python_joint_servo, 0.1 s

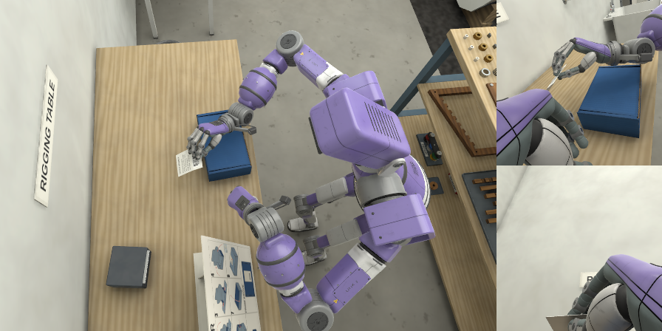R joints 87 71 -86 114 90 33 5, 549 -156 1050, 60 72 -35, 53 -3 85, 0, tips 15 40 123, 21 51 125, 4 53 125, -12 59 121. L joints 85 36 -44 121 78 -83 28, 421 10 1041, -21 -20 -96, -65 76 -1, 15, tips 15 -31 124, 21 -62 125, 4 -58 125, -13 -59 122. Torso joints 423. Base. Camera 544 334 2108, -13 -38 -92, -98 18 6
right.servo_j([1.513, 1.246, -1.507, 1.996, 1.570, 0.584, 0.091])
right.gripper.move(0.000)
right.move_thumb(0.015, 0.040, 0.123)
right.move_index(0.021, 0.051, 0.125)
right.move_middle(0.004, 0.053, 0.125)
right.move_ring(-0.012, 0.059, 0.121)
left.servo_j([1.484, 0.621, -0.769, 2.119, 1.363, -1.455, 0.483])
left.gripper.move(0.015)
left.move_thumb(0.015, -0.031, 0.124)
left.move_index(0.021, -0.062, 0.125)
left.move_middle(0.004, -0.058, 0.125)
left.move_ring(-0.013, -0.059, 0.122)
torso.move(0.423)
base.move(0.000, 0.000, 0.000)

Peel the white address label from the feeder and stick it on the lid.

right.servo_j([1.475, 1.413, -1.533, 2.040, 1.337, 0.660, 0.345])
right.move_thumb(0.015, 0.048, 0.120)
right.move_index(0.020, 0.046, 0.123)
right.move_middle(0.004, 0.051, 0.124)
left.servo_j([1.555, 0.442, -0.877, 1.973, 1.301, -1.464, 0.388])
left.gripper.move(0.007)
left.move_thumb(0.015, -0.035, 0.124)
left.move_index(0.021, -0.058, 0.125)
left.move_middle(0.004, -0.053, 0.125)
left.move_ring(-0.013, -0.054, 0.122)
